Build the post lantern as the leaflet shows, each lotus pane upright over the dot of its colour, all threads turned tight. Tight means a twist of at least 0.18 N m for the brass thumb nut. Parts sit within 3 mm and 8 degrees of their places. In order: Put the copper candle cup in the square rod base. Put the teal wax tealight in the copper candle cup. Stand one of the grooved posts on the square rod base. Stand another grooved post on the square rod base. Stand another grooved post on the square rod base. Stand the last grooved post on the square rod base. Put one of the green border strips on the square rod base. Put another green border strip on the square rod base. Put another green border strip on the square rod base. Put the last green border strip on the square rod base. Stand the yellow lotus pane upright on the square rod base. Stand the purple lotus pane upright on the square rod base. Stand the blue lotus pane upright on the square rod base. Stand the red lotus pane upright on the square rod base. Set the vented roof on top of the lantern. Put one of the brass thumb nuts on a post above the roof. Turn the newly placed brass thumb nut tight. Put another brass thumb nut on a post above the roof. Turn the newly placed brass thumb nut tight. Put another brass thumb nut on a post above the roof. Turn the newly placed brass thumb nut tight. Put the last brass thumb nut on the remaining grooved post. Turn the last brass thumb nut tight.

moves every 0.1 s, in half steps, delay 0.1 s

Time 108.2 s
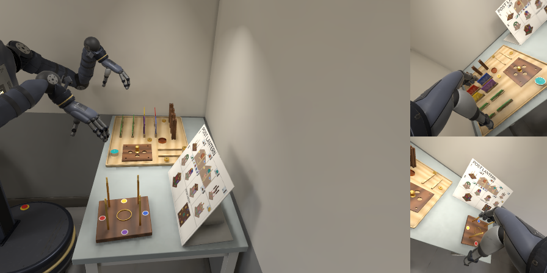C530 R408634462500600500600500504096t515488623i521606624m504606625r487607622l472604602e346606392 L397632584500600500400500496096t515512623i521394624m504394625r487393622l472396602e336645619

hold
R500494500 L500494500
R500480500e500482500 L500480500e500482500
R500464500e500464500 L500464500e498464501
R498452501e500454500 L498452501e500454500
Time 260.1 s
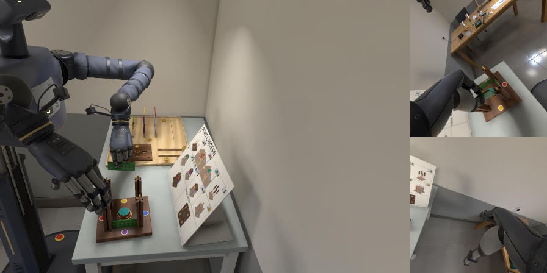C530 R447601353500600500596500473096t515488623i521606624m504606625r487607622l472604602e361587320 L437653445500600501477499597000t516462625i517446626m506456568r490459561l478460555e441598549

L502532493
L500522500
hold
L500502500
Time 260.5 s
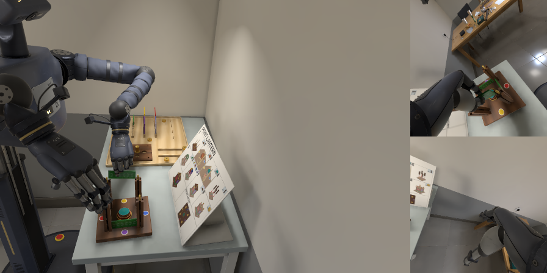C530 R447601353500600500596500473096t515488623i521606624m504606625r487607622l472604602e361587320 L438658442500600501474499597000t516462625i517446626m506456568r490459561l478460555e442603545

hold
hold
hold
L500502500498496494500
L498504501498492486500
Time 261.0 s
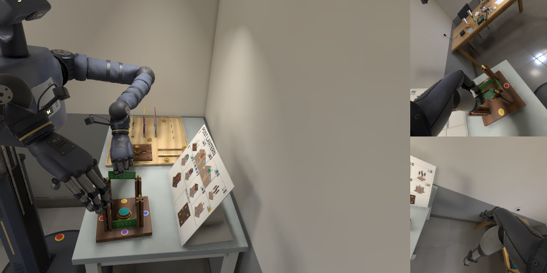C530 R447601353500600500596500473096t515488623i521606624m504606625r487607622l472604602e361587320 L438659442501600501474500597000t516462625i517446626m506456568r490459561l478460555e442603545

L498504501499492482500
L498504501500492484500
L498504501501494489500
L498506501500498494500
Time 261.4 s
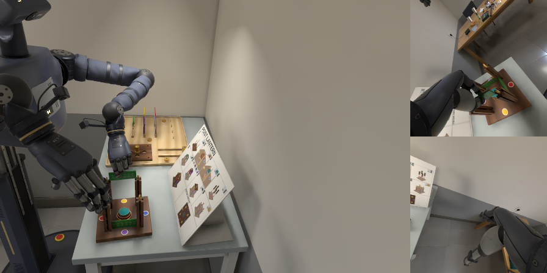C530 R447601353500600500596500473096t515488623i521606624m504606625r487607622l472604602e361587320 L438660442512599500469503595000t516462625i517446626m506456568r490459561l478460555e441606545

L496508501
L494508500
L498508499499500504500
L502508499498498509500
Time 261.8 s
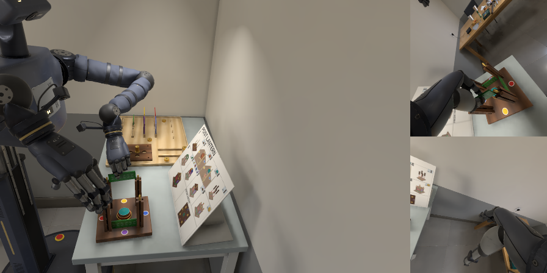C530 R447601353500600500596500473096t515488623i521606624m504606625r487607622l472604602e361587320 L437662442514599501468504595000t516462625i517446626m506456568r490459561l478460555e441608544

L505510503496498509500
L505510503498500507500
hold
hold
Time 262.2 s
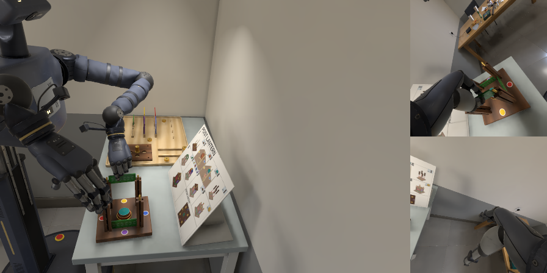C530 R447601353500600500596500473096t515488623i521606624m504606625r487607622l472604602e361587320 L438664443509600499467504594000t516462625i517446626m506456568r490459561l478460555e440609545

hold
hold
L500518500499500502500
L500538500499500504500
L500550500e494524500
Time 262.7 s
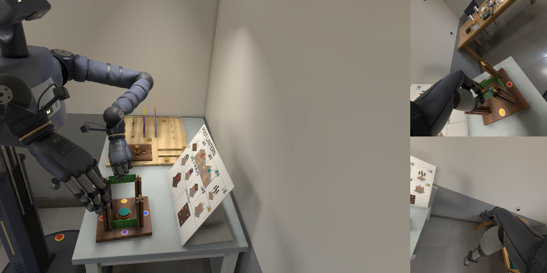C530 R447601353500600500596500473096t515488623i521606624m504606625r487607622l472604602e361587320 L438665442508600499467504594000t516462625i517446626m506456568r490459561l478460555e440610546

L498554501
L498554501
L498556501
L500556500
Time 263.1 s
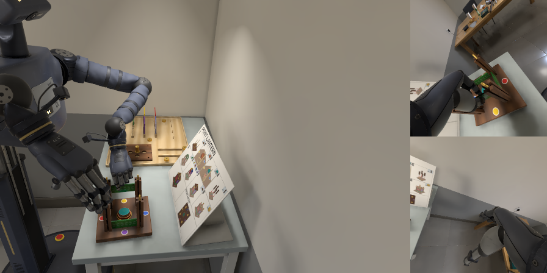C530 R447601353500600500596500473096t515488623i521606624m504606625r487607622l472604602e361587320 L438677442506600499467503594000t516462625i517446626m506456568r490459561l478460555e438616545

L500554500
L500548500
L500538500
L498528501
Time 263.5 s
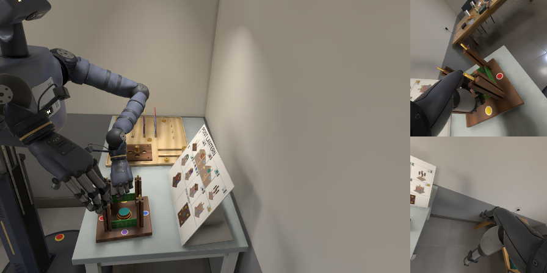C530 R447601353500600500596500473096t515488623i521606624m504606625r487607622l472604602e361587320 L438688442506600499467503594000t516462625i517447626m506456568r490459561l478460555e435623544

L498518501t501496499i500504499
L500510500t500499500i500501500
Lt500501500i500499500
Lt500502500i500498500
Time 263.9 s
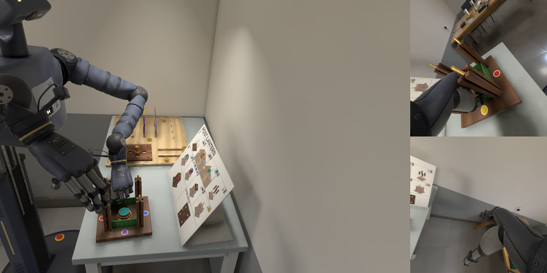C530 R447601353500600500596500473096t515488623i521606624m504606625r487607622l472604602e361587320 L438693442506600499467503594000t515462625i516446626m506456568r490459561l478460555e434626544

Lt500503500i500496500
Lt501504500i500495500
Lt500505500i499493500m500500502r500500502l500500502
Lm500501503r500501503l501501503
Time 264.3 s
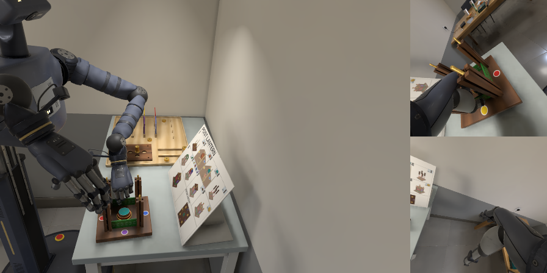C530 R447601353500600500596500473096t515488623i521606624m504606625r487607622l472604602e361587320 L438693442506600499467503594001t515465625i517443626m506456568r490459561l478460555e434626544

Lm500501504l501501504
Lm500501503r500500502
Lm500500502r500500502
Lm500499502l500500501
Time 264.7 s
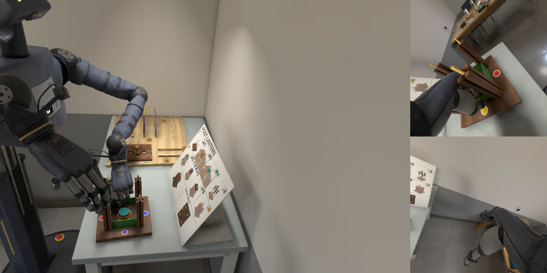C530 R447601353500600500596500473096t515488623i521606624m504606625r487607622l472604602e361587320 L438693442506600499467503594006t515469625i516438626m506457572r490460564l479461558e434626544

hold
hold
L500474500e511478501
L500448500
L500426500
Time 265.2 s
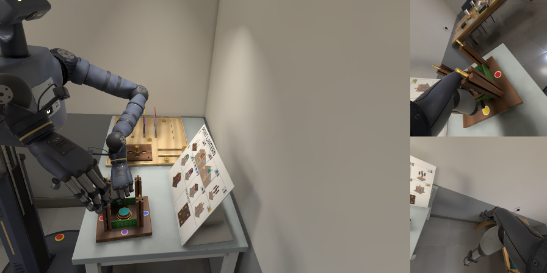C530 R447601353500600500596500473096t515488623i521606624m504606625r487607622l472604602e361587320 L438689442507600499467504594007t515469625i516437626m506456574r490460566l479461560e435625544

L500416500
L500408500
L500410500t500502500i500498500e519442503
L500420500e517444502
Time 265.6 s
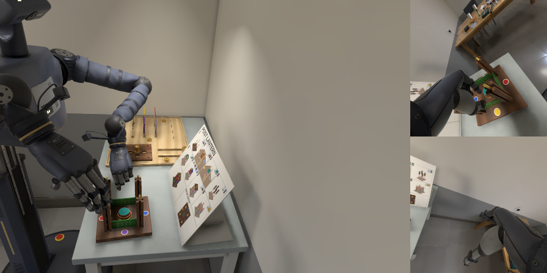C530 R447601353500600500596500473096t515488623i521606624m504606625r487607622l472604602e361587320 L438671442507600498467504594007t515469625i516437626m506456574r490460566l479461560e438615545

L501432502e513448503
L502452516e503460518
L505472536e489474538
L505490567
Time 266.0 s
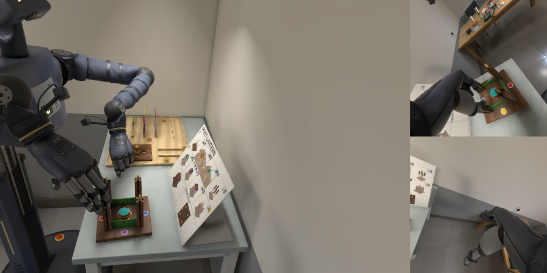C530 R447601353500600500596500473096t515488623i521606624m504606625r487607622l472604602e361587320 L438658445507600499467504594010t515471625i516436626m506456574r490460566l479461560e441604547

L508504593
L507512608
L506516610
L503520609
